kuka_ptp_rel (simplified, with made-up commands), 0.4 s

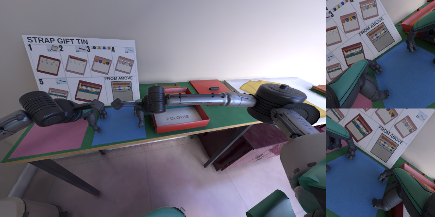R joints 94 50 -89 123 44 -74 86, 518 -85 15, 3 14 -99, 100 -6 2, 56, tips 15 11 124, 24 82 125, 6 82 125, -10 40 66, -21 39 60. L joints 74 46 -67 116 46 -70 56, 543 68 15, -1 -15 -99, -98 22 -2, 56, tips 15 -12 124, 24 -82 125, 7 -82 125, -10 -40 66, -21 -39 60. Torso joints 153. Base. Head -22 30. Camera 190 -34 396, 65 -33 -69, -37 -93 9

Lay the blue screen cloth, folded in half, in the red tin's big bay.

R: PTP_REL {A1 0.03, A2 0.05, A3 0.03, A4 0.21, A5 -0.27, A6 -0.17, A7 0.16}
R: GRIP(44.1)
R: SET_thumb({thumb_x 0.1, thumb_y 7.2, thumb_z 0.2})
R: SET_index({index_x 0.0, index_y -7.6, index_z 0.0})
R: SET_middle({middle_x -0.6, middle_y -4.4, middle_z -0.7})
L: PTP_REL {A1 0.10, A2 -0.08, A3 0.08, A4 -0.06, A5 0.10, A6 -0.12, A7 -0.05}
L: GRIP(43.5)
L: SET_thumb({thumb_x -0.3, thumb_y -6.7, thumb_z -0.1})
L: SET_index({index_x -0.1, index_y 7.8, index_z 0.0})
L: SET_middle({middle_x -0.2, middle_y 6.8, middle_z 0.0})
